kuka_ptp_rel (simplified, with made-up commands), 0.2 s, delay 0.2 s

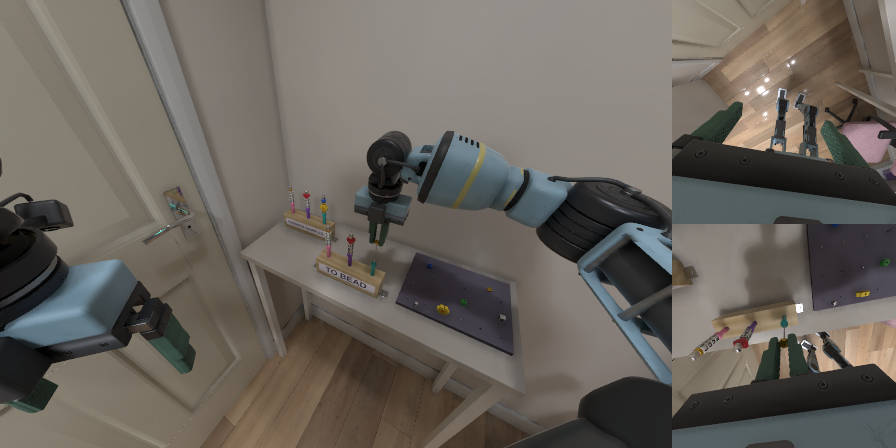R joints 116 38 -83 86 -90 98 -89, 568 -224 987, 0 0 -100, -68 -73 0, 12. L joints 154 44 -99 130 122 -87 83, 329 160 1097, 0 0 -100, 0 -100 0, 110. Torso joints 417. Base. Camera 193 -22 1339, 78 -20 -60, -25 -97 0

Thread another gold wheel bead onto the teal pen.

R: PTP_REL {A1 -0.47, A2 -0.02, A3 -0.15, A4 0.04, A5 -0.34, A6 -0.46, A7 0.02}
R: GRIP(8.9)
